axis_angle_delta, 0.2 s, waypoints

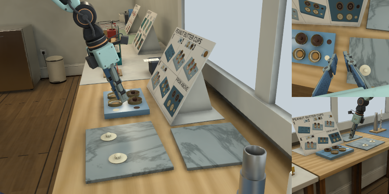R 502 4 106, 32 1 -95, 1 -100 0, 24. Camera 149 -833 436, 44 82 -36, 87 -49 -5

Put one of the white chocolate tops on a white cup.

position: -3.7 -3.6 -0.6; rotation: -0.14 0.43 -0.89 1.1
